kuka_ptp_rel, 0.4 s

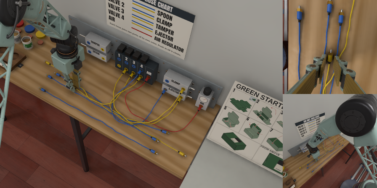R joints -10 38 111 0 31 -71, 737 126 878, 0 0 -100, 99 -16 0, 22. Torso joints 86. Base. Camera 33 -484 2098, 54 20 -82, 42 -91 5

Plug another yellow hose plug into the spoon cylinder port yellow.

PTP_REL {A1 0.02, A2 -0.02, A3 -0.07, A4 -0.08, A5 0.18, A6 0.27}
GRIP(0.2)
